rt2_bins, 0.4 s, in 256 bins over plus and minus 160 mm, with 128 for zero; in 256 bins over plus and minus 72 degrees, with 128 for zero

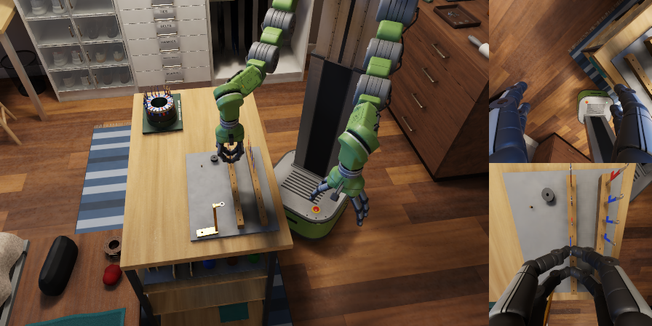R 629 -59 971, 0 0 -100, -69 73 0, 0, tips 19 -5 146, 18 6 146, -18 4 146, -18 -5 145. L 654 346 1038, 0 0 -100, 0 -100 0, 126, tips 18 74 147, 18 -74 147, -18 -74 147, -18 74 147. Base. Camera 1329 492 1908, -55 -39 -74, -58 82 0

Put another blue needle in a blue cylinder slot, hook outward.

0 123 59 148 128 128 74 255 128 128 128 128 128 128 128 128 128 128 128 128 128 128 128 128 128 128 0 128 128 128 128 128 128 128 128 128 128 128 128 128 128 128
